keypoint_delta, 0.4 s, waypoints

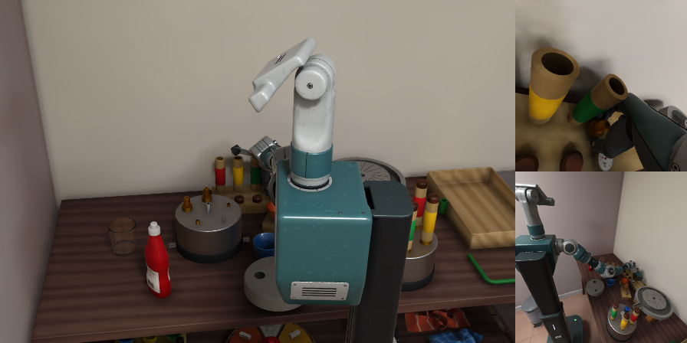R 52 1145 1828, 0 100 0, 35 0 94, 35, tips 15 22 124, 24 71 125, 7 71 125, -10 40 66, -21 39 59. Base. Camera 2010, 0 51 86, 100 -1 0

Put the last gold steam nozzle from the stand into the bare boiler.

R501500500503500512495500488t500505500i500492500m500492500r500500500l500500500 B500500500
